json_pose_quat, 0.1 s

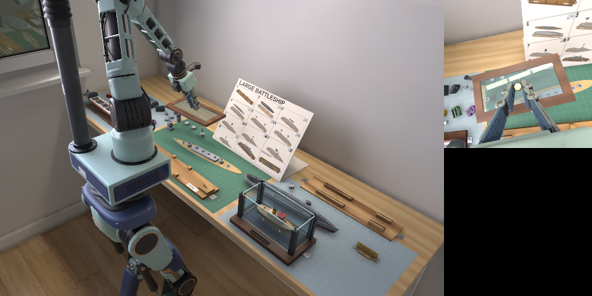R 462 218 188, 44 4 -90, 10 -100 0, 19. Base. Camera -480 -919 936, 59 59 -55, 73 -68 4
{"arm": {"position": [0.462, 0.218, 0.188], "rotation": [0.010, -0.973, -0.048, -0.225], "gripper": 0.019}, "base": [0.000, 0.000, 0.000]}

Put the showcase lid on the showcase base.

{"arm": {"position": [0.447, 0.166, 0.189], "rotation": [0.009, -0.973, -0.044, -0.225], "gripper": 0.011}}
